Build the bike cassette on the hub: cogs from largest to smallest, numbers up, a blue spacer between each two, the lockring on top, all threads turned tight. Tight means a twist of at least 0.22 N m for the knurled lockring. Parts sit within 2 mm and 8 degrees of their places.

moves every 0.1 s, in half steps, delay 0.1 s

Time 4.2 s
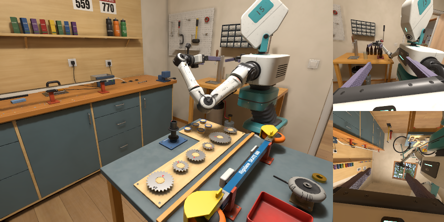C521 R647538646415507448552495415128e734584637 L576529548583507556555475420128e553577467

B501500487
R499498499 L500500497
B504500501
R499500499 B510500505
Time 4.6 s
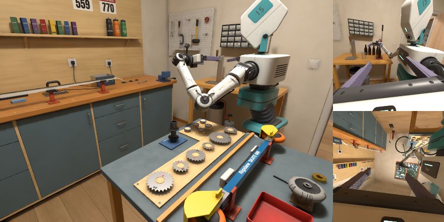C521 R650538647414507450550495413128e739584634 L576530551585507553553475419128e551577472

B518500508
B525500510
B532500513
B539500516
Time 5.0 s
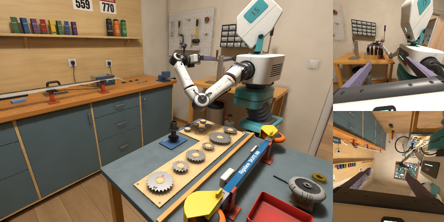C521 R642538653415507448552495415128e732584641 L570529555583507555555476420128e548577475

B545501519
L497500503 B550501521
B555501523
R499500501 L500500500 B559501525
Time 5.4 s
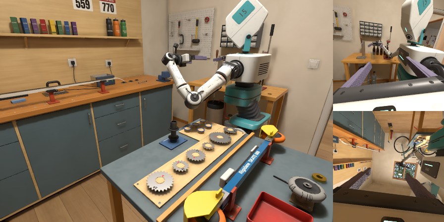C521 R621538667418507443557495418128e713584659 L555529565580507560560475424128e539577483

B563502527
B566502528
B569502529
B570502529
